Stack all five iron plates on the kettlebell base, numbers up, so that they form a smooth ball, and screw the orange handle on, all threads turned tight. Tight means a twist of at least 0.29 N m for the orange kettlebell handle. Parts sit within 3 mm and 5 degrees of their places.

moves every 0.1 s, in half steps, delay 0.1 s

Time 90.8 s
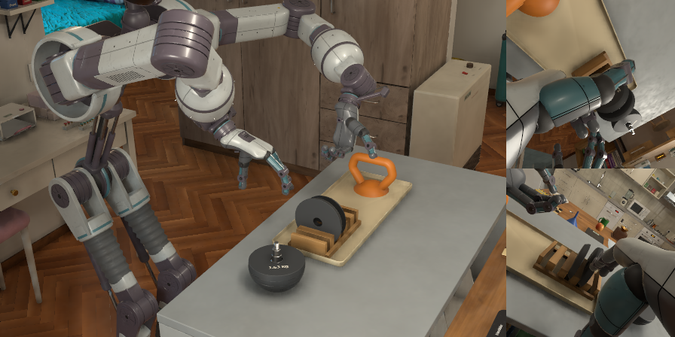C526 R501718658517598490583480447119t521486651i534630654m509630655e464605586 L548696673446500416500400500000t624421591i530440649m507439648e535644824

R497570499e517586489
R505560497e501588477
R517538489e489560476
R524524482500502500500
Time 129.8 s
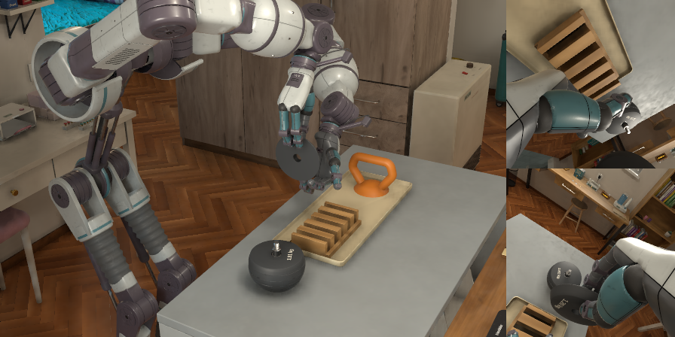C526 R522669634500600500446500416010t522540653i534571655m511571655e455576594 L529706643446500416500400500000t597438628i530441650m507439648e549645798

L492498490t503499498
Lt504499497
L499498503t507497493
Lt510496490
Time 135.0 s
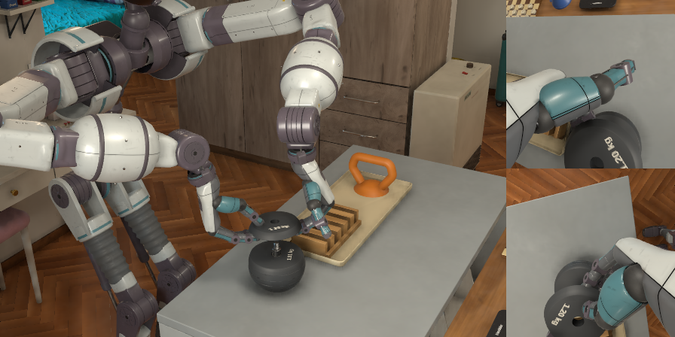C526 R495707591587547516453588491011t520543651i535574655m508575657e362625547 L519710594450586491415449484000t624421591i529435652m505437651e541608702

Rt506525491m494473484 L496498500i499515492m502511492
Lm503509493
Li500511495m503507494
Rt508526491m499475485 Li500509497m502505495
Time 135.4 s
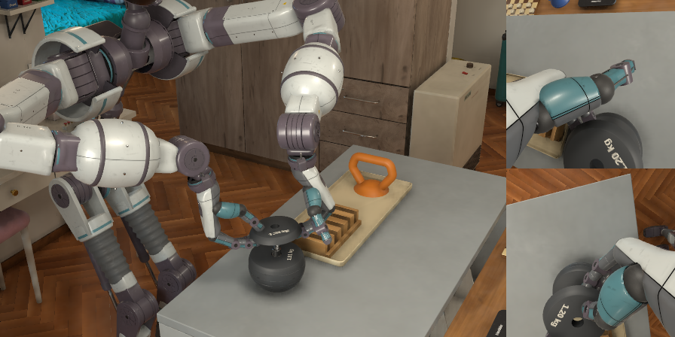C526 R495709591587547516454588491012t520542652i535574655m506575656e362627547 L519713594451587491415450484000t624421591i529442648m505441648e541609701

L496492500i500507499m501502496
R504504503 L496494500i498504500m501501497
R504510500m492473484 L496498500i498504499m501500497
R504518500 L496506500i498505497m501502497e496498493
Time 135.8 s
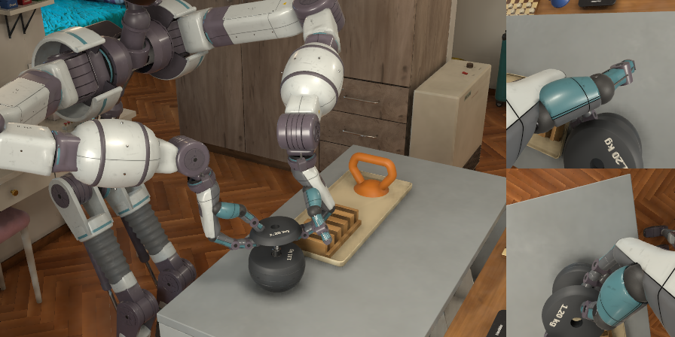C526 R495710592587547516454588491012t522542652i535574655m514575656e363627547 L520713594451586491415450484000t624421591i531439652m507438648e541610701

R504526498 L497512499i498505497m500505497
R504528498 L497516499i498505497m499508497
R503528501 L497520499i499506496m499511496
R503524501e529492498 L497520499i500507496
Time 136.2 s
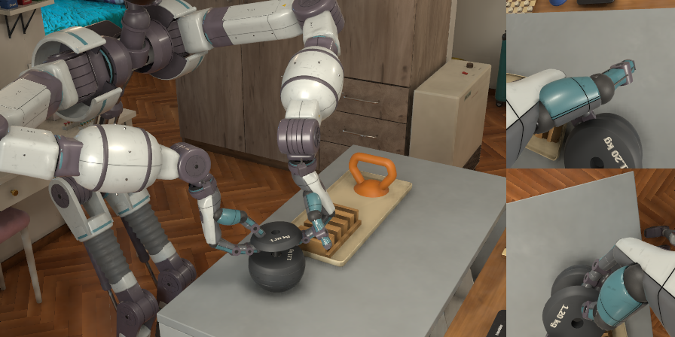C526 R495715591587547516454588491012t521542652i535574655m511575656e364629547 L520717594450586491415450484000t624421591i528436652m506436649e541612700

R501520502e528492496 L496516500i501509495m501512494e503518501
R501512502t509526492e524494498 L496510502i501512494m501512493e506524503
Rm496475485e521498497 L496508502i500513493m502511492e508526507
L497504499i500513494m501508493e506522503
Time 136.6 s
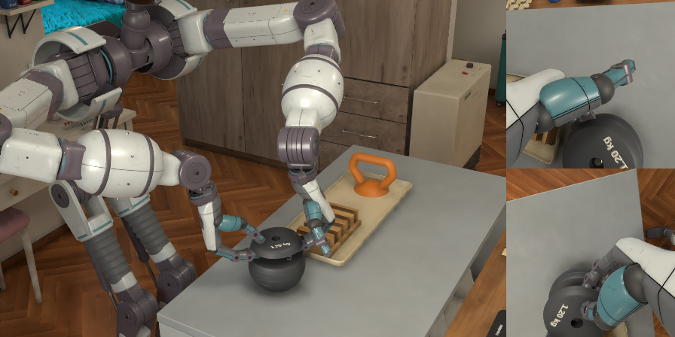C526 R495718591586547516453588491012t522541652i535574655m511573656e365628547 L520722594451586491415450484000t624421591i530440649m508442648e542617700

R505504502 Lm499504495
Li500508498m499500497
Li498505500m499495500
Li498503500m498493502
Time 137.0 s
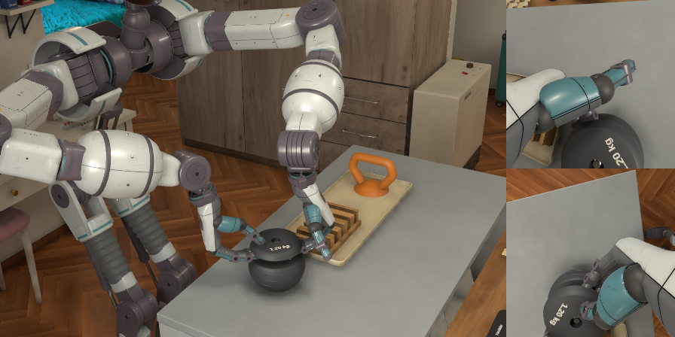C526 R495718591586548516453588491012t522541653i535574655m509573655e365628547 L520723594451586491415450484000t624421591i531442650m507442646e543619700

R506504503498500505500t505521493i497486495m498482490 L498492501i498504498m499493503
R505502502499500510500t502507498i499495498m499494497 L501492502i498504497m500496503
R501502502499502514500t501500500i500501500m500501500e523500496 L505494502i498503498m501501503
R496504502497502520500t501500500e528504496 L511496503i500504497m501504500
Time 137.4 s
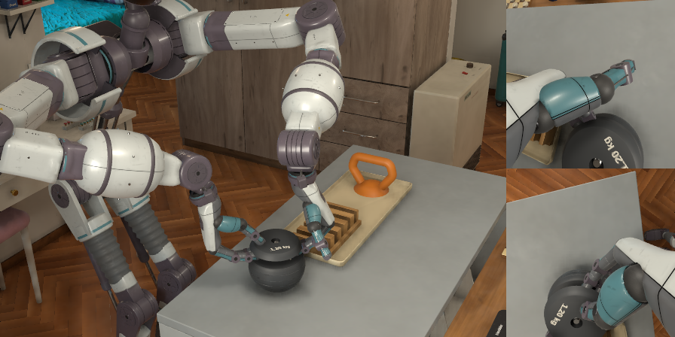C526 R495719591585551516450586490014t521540653i534574655m508573656e368628546 L520723594450586491415450484000t624421591i528436652m505434650e543619700

R488506500496502525500t501500500i500501500m501501500 L516500505i502506497m501505499
R487504498495500528500t501501500i500501500m500502500 L518500504499500498500i502507496m500505497
R487504498496500530500t501500499i500503499m500503499 L518504504i501510495m501508494
R487502498496500525500t500497499i500509499m500510499 L515502503i500510494m501509493
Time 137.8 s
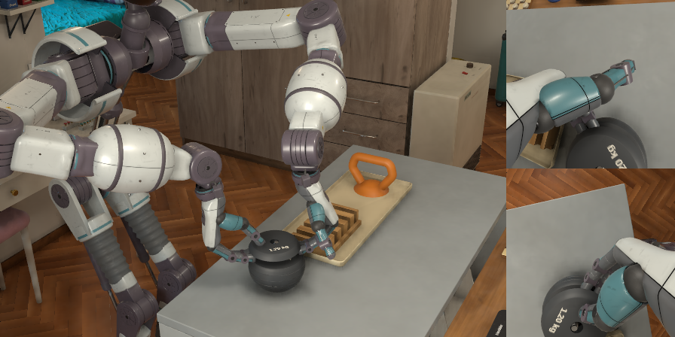C526 R493720591576564514438577488020t522534654i534575655m509574656e375626546 L523723594451587491415450484000t624421591i530439650m506438650e544619701

R486496499496500518500t500494499i500515500m500515499 L514500504i499510495m501509493
R490476499499500510500t499491500m500514499 L511498503i499503499m500504497
R493458499t499495500i499505500m500506499 L511488503i499497503m499498502
R497454499t500499500i499499500m500499500 L507468501i499492505m499497503
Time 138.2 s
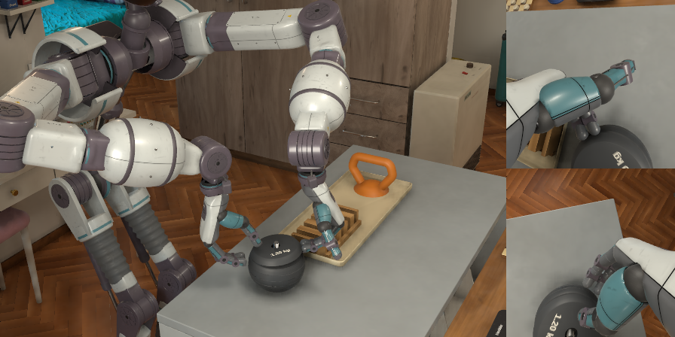C526 R490719590569571513430570487038t522529653i534588655m509588654e377624546 L526724595451587491415450484000t624421591i530447646m508442646e544620702

R498462501t500502500 L506454503i499487506m498496503e499470510
R501478502 L504460503i500494502m499497502
L503470501i501500499
L500488500i501504498m501501499
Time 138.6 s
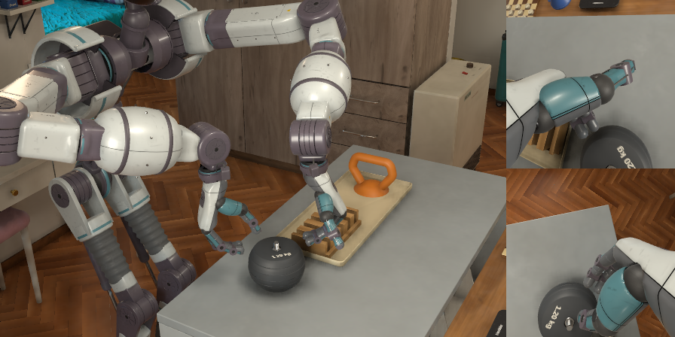C526 R490711590569572513429570487038t522528653i533587655m509587654e375621546 L527715595451587491415450485000t624421591i529436652m506439649e544615704

hold
Li500502499
hold
hold
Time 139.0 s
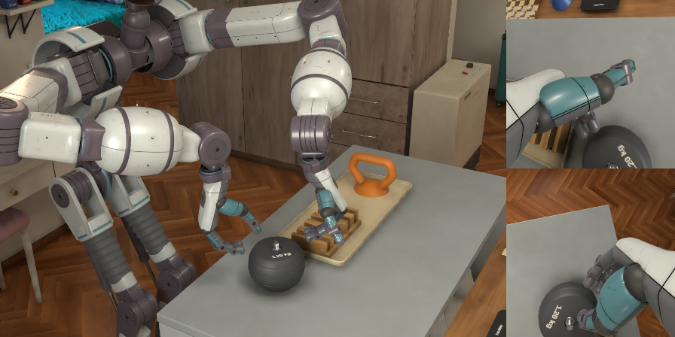C526 R490712590568572513429570487038t522529653i533587655m509587654e375622546 L527715595451587491415450484000t624421591i530440650m507439648e544615704

R500488500t500496500i500504500m500505500 L500486500t492521523i500470505m499469506
R500472500t500494500i500506500m500506500 L500470500t472550546i500467505m499467506
R497448499498500501500 L502440504t438565556
R492432502 L507422512502498499500t405554539m500490501e497452520
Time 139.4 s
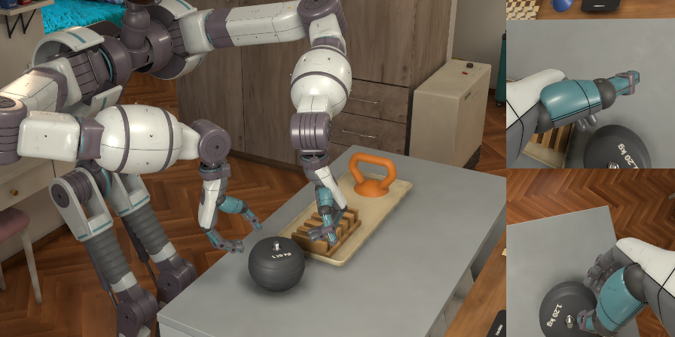C526 R490709590569572513430570487044t521526653i533590655m509591654e374621547 L527712595451587491415450484003t617441614i530418654m506417653e544614705

R480430509499500503500 L515420528503494496500t423532518
R465442515500500504500 L520432546504490495500
R464462513500500504500 L533456569505486493500t487503499
R474480510500500504500e482488505 L542474586507482492500t497496499e514462568
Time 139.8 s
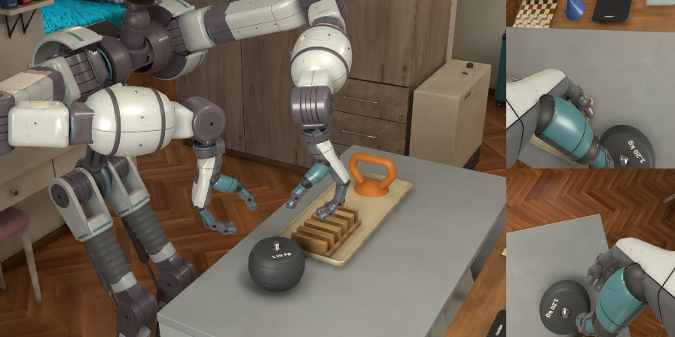C526 R484695592567573512428568487049t521523653i533593655m509593654e368618548 L530696602454588490414453479069t523496654i530408654m506407654e545602714

R487494505 L550494600508480489500t499492499e512466573
L552502604509480488500t500490500e510468572
L553506606511480487500t500489500e510476572
L551508606510478490500t500493500e509482570
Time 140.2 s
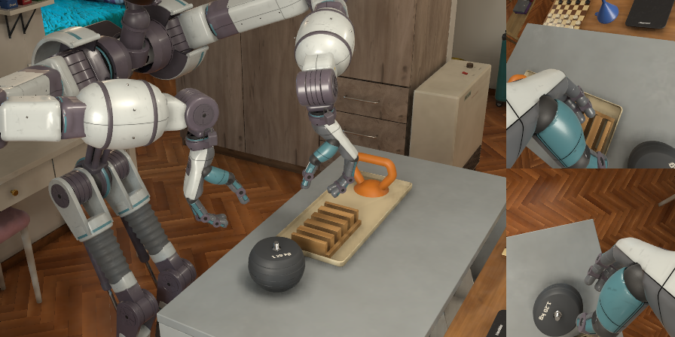C526 R482694593566574512427567487049t521523653i533593655m509593654e367616548 L540695622463592488415461465060t522487653i530407654m506407654e548596729

L553506606509478488500t500494500
L553506606509478488500t500495500
L551508606511480487500t500493500i500504500m500502500e503490564
L551508606511480487500t501484498i500510499m500506499e500488564
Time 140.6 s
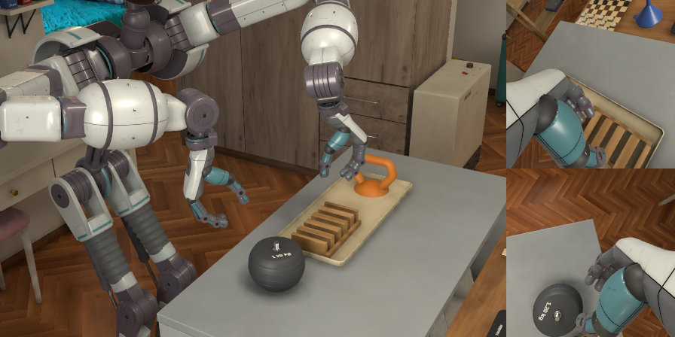C526 R482694593566574512427567487049t521523653i533593655m509593654e367616548 L551696643472595488419470450052t522479653i530407654m506407654e549594745

L552508604511478487500t500499500i500499500m499500500
L552508604509478488500m500498500e509522575
L553510606509478488500t499507501e509530579
L552510608509478488500e504526575
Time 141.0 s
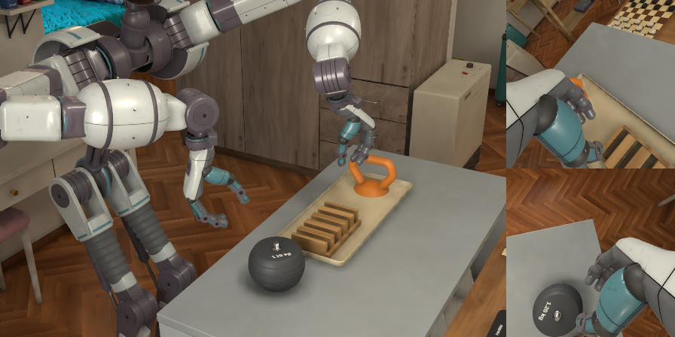C526 R482694593566574512427567487049t521523653i533593655m509593654e367616548 L561697662481598490424479438045t522474653i530410654m506408654e550594756

L553506606509478488500e504534582
L550508605509478488500e502536574
L552512604511478487500
L553508601511480487500
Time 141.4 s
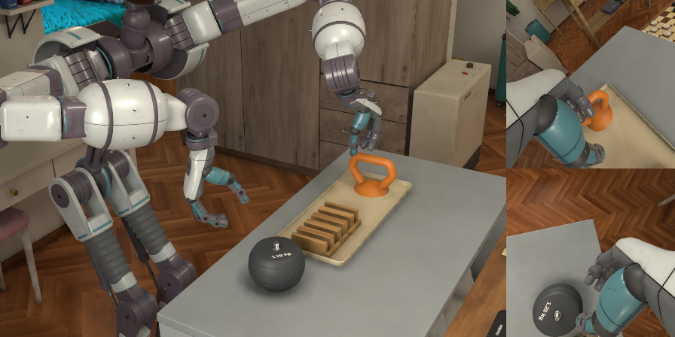C526 R482694593566574512427567487049t521523653i533593655m509593654e367616548 L572699684490599493433488426050t521477653i530407654m506407654e550601773

L546508593510482490500e491512555
L539506579509484491500e491508546
L529504557505488493500e492500527
L519504535504492495500e496504518
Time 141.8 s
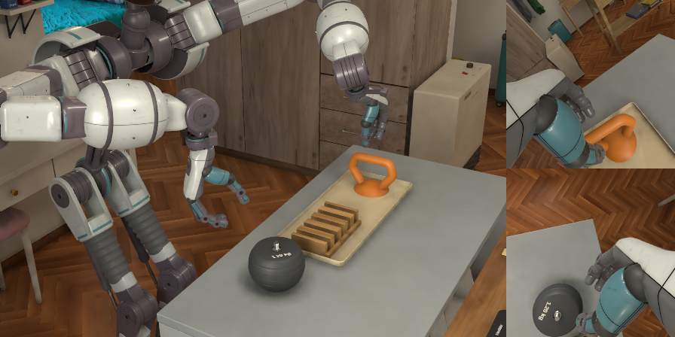C526 R482693593566574512427567487049t521523653i533593655m509593654e367616548 L582700703498600498443497418050t521477653i530407654m506407654e549604785

L510500515e498500505
L502502504
hold
hold
